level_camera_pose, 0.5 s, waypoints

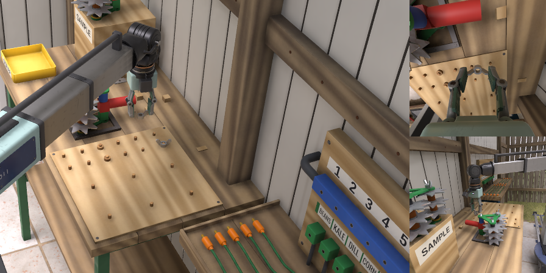R -70 1123 1528, 1 100 0, 95 -1 32, 42. Base. Camera 1184, 6 62 79, 100 -10 0
R482781632501600500595499532042 B500500500

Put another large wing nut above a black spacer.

R464766639501600501558499581031
